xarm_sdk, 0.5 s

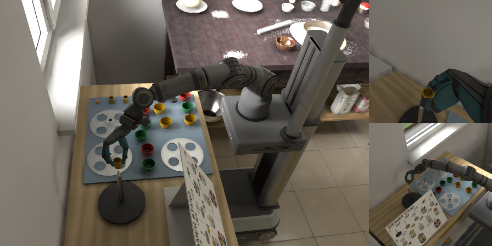R 634 339 238, -8 57 -82, 99 15 0, 20, tips 13 23 104, 17 55 105, 4 56 105. Base. Camera 581 995 1095, -15 -68 -72, -99 14 8
arm.set_servo_cartesian([633.8, 338.8, 237.8, 179.7, -35.2, 98.7])
arm.set_gripper_position(211)
arm.move_thumb(12.6, 22.7, 104.3)
arm.move_index(17.3, 55.0, 105.4)
arm.move_middle(3.5, 55.6, 105.2)
base.move(0.0, 0.0, 0.0)

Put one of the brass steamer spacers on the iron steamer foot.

arm.set_servo_cartesian([632.6, 346.7, 220.3, 179.3, -35.4, 98.9])
arm.set_gripper_position(55)
arm.move_thumb(13.4, 35.2, 100.5)
arm.move_index(17.6, 47.1, 103.2)
arm.move_middle(3.8, 51.7, 103.9)
